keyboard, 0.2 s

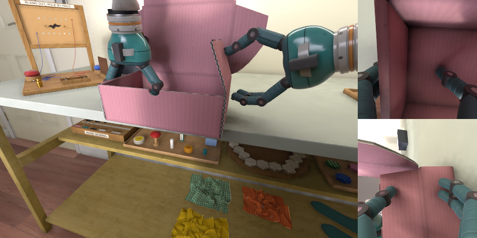R 116 63 346, -67 32 67, 30 94 -15, 72, tips 0 -46 146, 12 44 147, -12 44 146. L -101 133 384, -1 99 15, 95 6 -31, 64, tips 0 41 145, 12 -40 147, -12 -40 146. Base. Head 17 25. Camera 935, 0 43 90, 100 0 0

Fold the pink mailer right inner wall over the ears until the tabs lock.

R> a6 f4 w4 k1 q1 l8 x2 L> z2
